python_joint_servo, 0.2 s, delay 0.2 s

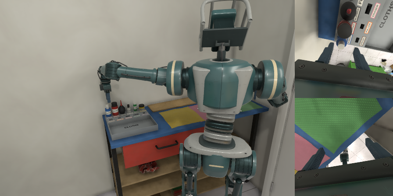R joints 48 23 -31 82 42 -114 28, 530 -221 102, 0 0 -100, 0 -100 0, 110. L joints 53 108 -71 74 105 -78 -90, 224 709 167, 0 0 -100, -83 -55 0, 53. Torso joints 387. Base. Camera -948 68 685, 89 27 -37, 27 -96 -6
right.servo_j([0.835, 0.395, -0.545, 1.438, 0.727, -1.998, 0.484])
right.gripper.move(0.110)
left.servo_j([0.934, 1.887, -1.240, 1.296, 1.828, -1.356, -1.573])
left.gripper.move(0.053)
torso.move(0.387)
base.move(0.000, 0.000, 0.000)

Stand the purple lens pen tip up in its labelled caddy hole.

left.servo_j([0.948, 1.993, -1.204, 1.671, 1.796, -1.346, -1.289])
left.gripper.move(0.049)
